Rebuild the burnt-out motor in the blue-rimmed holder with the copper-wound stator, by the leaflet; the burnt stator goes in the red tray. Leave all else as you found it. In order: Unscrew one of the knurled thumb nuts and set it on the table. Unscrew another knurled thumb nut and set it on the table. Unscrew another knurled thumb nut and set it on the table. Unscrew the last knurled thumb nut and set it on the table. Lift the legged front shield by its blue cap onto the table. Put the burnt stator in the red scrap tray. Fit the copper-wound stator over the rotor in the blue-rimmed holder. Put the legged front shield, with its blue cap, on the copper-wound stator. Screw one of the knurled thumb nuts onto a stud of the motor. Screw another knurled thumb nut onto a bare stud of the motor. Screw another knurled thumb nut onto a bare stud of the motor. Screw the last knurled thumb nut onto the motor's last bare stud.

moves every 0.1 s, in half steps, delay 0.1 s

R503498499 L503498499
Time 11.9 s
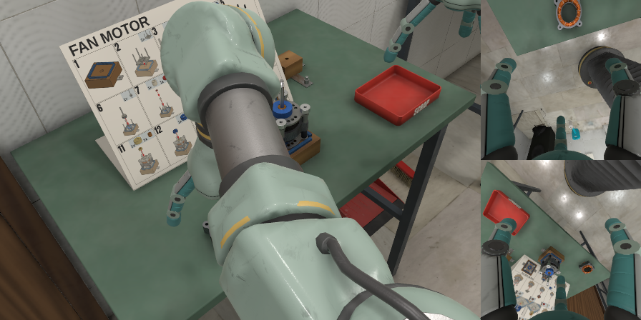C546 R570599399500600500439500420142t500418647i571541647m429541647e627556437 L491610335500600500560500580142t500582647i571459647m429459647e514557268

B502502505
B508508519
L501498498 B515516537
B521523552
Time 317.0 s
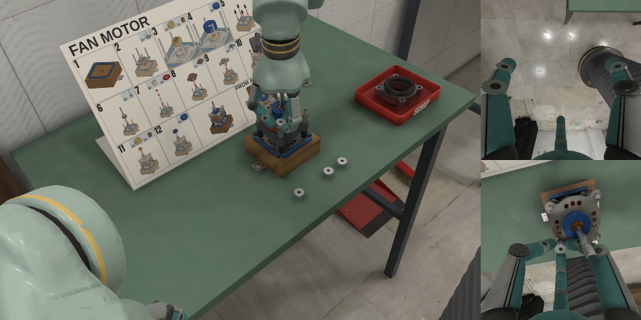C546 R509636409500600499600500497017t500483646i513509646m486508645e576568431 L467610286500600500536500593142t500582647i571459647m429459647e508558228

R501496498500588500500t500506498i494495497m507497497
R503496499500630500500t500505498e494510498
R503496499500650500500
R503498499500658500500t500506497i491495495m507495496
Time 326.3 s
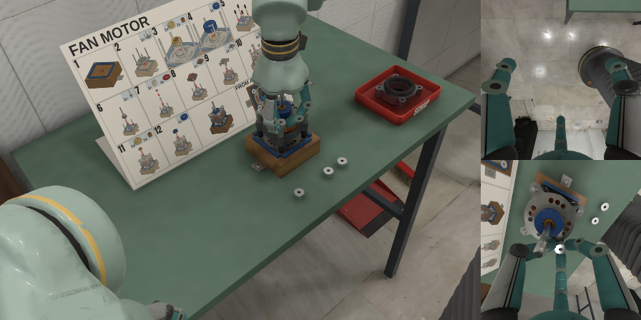C546 R508637409500600500540500408016t500483646i513508645m487508645e575570432 L467610286500600500536500593142t500582647i571459647m429459647e508558228

R504496500500478500500t500501500i500499500m501500500
R504496500500414500500t500501500i499500500m500499500
R503498499500370500500t500501499
R503498499500350500500
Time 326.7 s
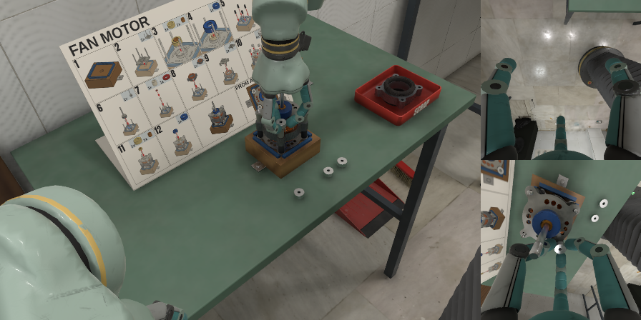C546 R508636409500600500564500423017t500483646i514509646m486508646e576569432 L467610286500600500536500593142t500582647i571459647m429459647e508558228

R503498499499342502500m502500499
R503498499499348502500i500499500m500501500
R503498499501388503500t500504498i496496498m504498498
R503496499502444501500t500508497i491494495m509495496
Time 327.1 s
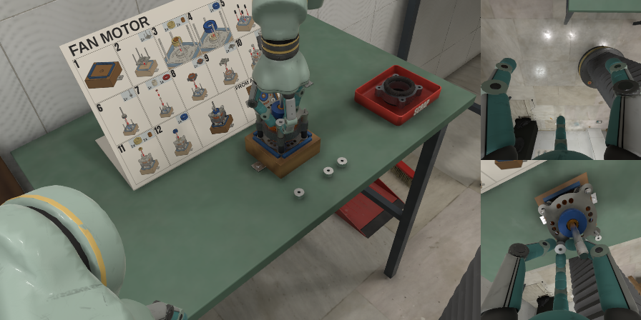C546 R508637409500600499599500485017t500483646i514509646m486508646e575568431 L467610286500600500536500593142t500582647i571459647m429459647e508558228

R503496499500522500500t500509497i489493494m510494495
R501496498500588500500t500505498i494495497m505497498
R501496498500630500500
R503496499500650500500
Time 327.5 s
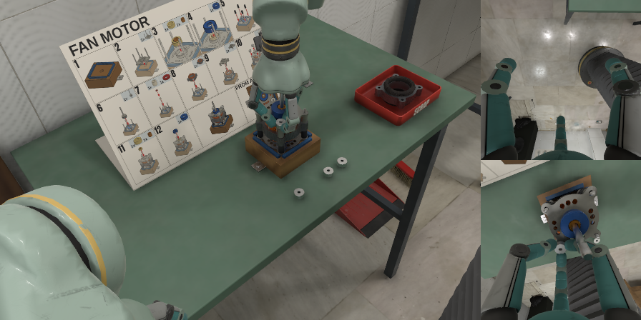C546 R508637409500600500597500474014t500484646i513508646m488508645e576568431 L467610286500600500536500593142t500582647i571459647m429459647e508558228

R503496499500656500500t500506498i492495496m506495497
R503498499500652500500t500505498i493496496m505496497
R503496499500612500500t500502499i498499499m502499499
R503496499500556500500t500499500i501500500m499501500
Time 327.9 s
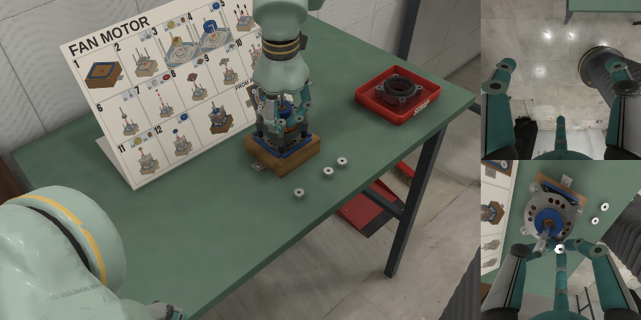C546 R508636409500600500547500411015t500484646i513508646m488508645e576570432 L467610286500600500536500593142t500582647i571459647m429459647e508558228

R504498500500478500500m499500500
R504498500500414500500
R503498499500370500500
R503498499500350500500
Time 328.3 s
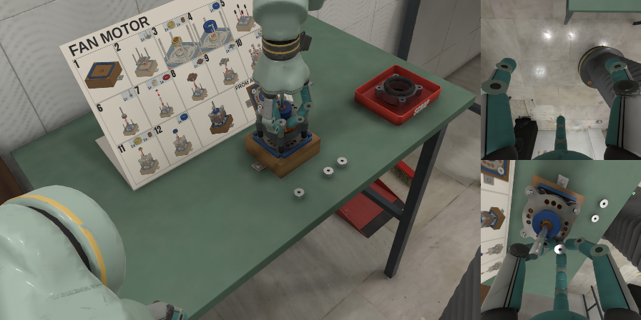C546 R509636409500600500564500423018t500482646i514508646m486509646e576570432 L467610286500600500536500593142t500582647i571459647m429459647e508558228

R501496498500342500500
R503496499500348500500t500499500i498498501m498501501
R503496499500388500500i501500500
R503498499499444502500t500504499i496497498m503498499
